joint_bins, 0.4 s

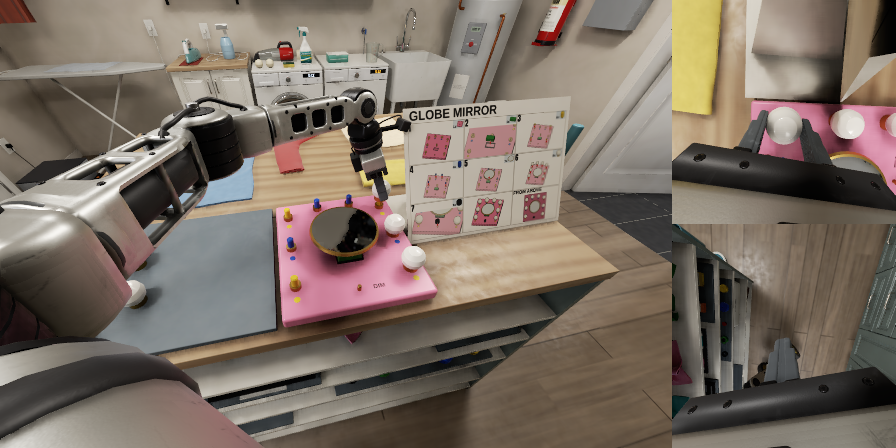R joints 118 109 -115 138 -103 93 -121, 271 -401 1012, 15 -9 -98, -50 -87 0, 0. L joints 83 29 -85 55 96 -71 -37, 623 183 986, 18 -30 -94, -86 -50 0, 44. Torso joints 471. Base. Head 28 43. Camera 113 39 1349, 65 34 -68, 47 -88 0

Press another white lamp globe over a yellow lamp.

127 128 127 128 127 127 128 0 125 127 122 125 131 136 125 78 130 128 128 128 128 128
